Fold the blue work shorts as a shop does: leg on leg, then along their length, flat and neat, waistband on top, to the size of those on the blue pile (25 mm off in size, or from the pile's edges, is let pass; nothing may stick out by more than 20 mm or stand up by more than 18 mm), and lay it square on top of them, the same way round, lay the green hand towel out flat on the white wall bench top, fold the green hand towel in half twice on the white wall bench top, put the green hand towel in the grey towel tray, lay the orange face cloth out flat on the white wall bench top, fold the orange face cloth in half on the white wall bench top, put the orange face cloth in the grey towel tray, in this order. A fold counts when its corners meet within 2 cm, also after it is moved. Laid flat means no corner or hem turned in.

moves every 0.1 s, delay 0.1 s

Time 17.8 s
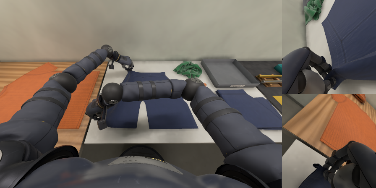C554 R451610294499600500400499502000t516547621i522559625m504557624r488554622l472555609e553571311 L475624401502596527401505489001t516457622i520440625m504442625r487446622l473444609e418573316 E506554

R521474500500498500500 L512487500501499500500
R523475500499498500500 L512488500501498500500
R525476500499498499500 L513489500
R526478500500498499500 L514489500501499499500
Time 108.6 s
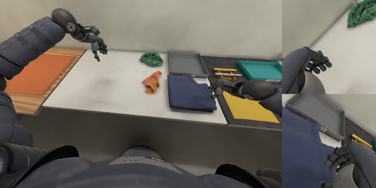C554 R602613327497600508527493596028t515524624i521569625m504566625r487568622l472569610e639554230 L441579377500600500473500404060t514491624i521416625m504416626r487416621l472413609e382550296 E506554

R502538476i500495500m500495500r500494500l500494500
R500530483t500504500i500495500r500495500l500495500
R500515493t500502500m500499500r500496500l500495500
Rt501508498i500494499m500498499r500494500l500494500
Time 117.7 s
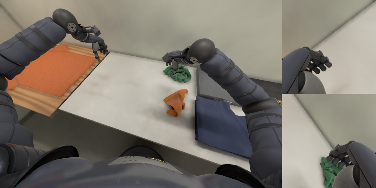C554 R540585354501599516484484597060t514509624i521584625m504585625r487585621l472587609e610576288 L442580377500600499473499404060t514491624i521416625m504416626r487416621l472413609e383550299 E506554

R499499499 L499499498 B513499476
B506499488
R497498498 L496499497
hold
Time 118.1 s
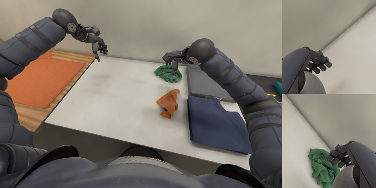C554 R540585354501599516484484597060t514509624i521584625m504585625r487585621l472587609e608576289 L441580377500600499473499404060t514491624i521416625m504416626r487416621l472413609e381550295 E506554

hold
hold
L501500501
hold
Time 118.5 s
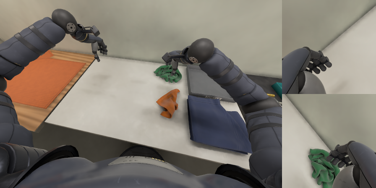C554 R540585355502599516484484597060t514509624i521584625m504585625r487585621l472587609e608576289 L441579377500600500473500404060t514491624i521416625m504416626r487416621l472413609e381550296 E506554

hold
hold
hold
R510500495 L518507505502502500500t501499500l501501500 B500500500
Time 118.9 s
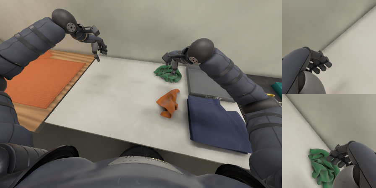C554 R540585355502599516484484597060t514509624i521584625m504585625r487585621l472587609e608576290 L441579377500600500473500404060t514491624i521416625m504416626r487416621l472413609e382550296 E506554

R519500490501499499500 L535513509504505500500i500501500m500501500r500501500
R524500489 L543516510504506500500
R524500489500498500500 L542516511504506500500t500498500l500501500
R522500489500498500500 L541516511505506500500i500501500m500501500
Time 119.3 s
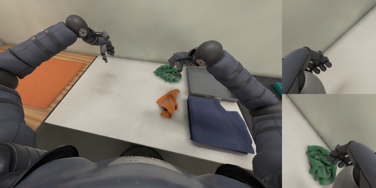C554 R548585351502598517483483597060t514509624i521584625m504585625r487585621l472587609e616576282 L455585381501600504466504406058t515490624i521417625m504417626r487416621l473414610e389553303 E506554

R521499489501499499500 L540516510505506500500r500501500l500501500
R522499488501499499500 L540516510505506500500i500501500m500501500e522506516
R523499488 L541516511505506500500t500499500r500502500l500501500
R523500489500499499500 L542515511505506500500t500494500i500503500m500502499
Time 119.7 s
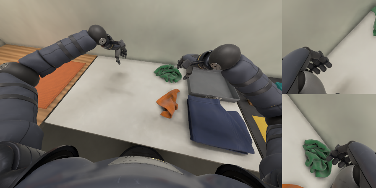C554 R557584346503598519480482596060t514509624i521584625m504585625r487585621l472587609e624574272 L473592386501599511458511410056t515489624i521418625m504417626r487417621l473415610e400557311 E506554

R523500489500498499500 L541516511504506500500t500499500i500501500m500501500l500501500
R522500489 L540516511505506499500t500494500i500503500m500502500
R522500489501499500500 L540516510505506499500t499500500i500501500m501500500r500501500l500501500
R522500489501499499500 L541515510505506500500t500501500m500501500e532509512
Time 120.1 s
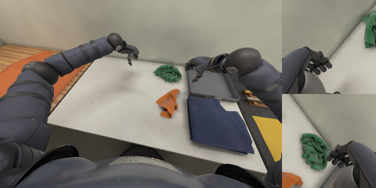C554 R567585341503598519478482596060t514509624i521584625m504585625r487585621l472587609e630571260 L491599391503598517450516415050t515485624i521420625m504419625r487418621l473417610e412562317 E506554

R522499488501499499500 L541515511505505500500t500502500m500501500r500502500l500501500e533506511
R523499488501499500500 L541516511505505500500t500501500
R521500489500499500500 L538515510505505500500m500501500
R513500494500499499500 L523509505503504500500
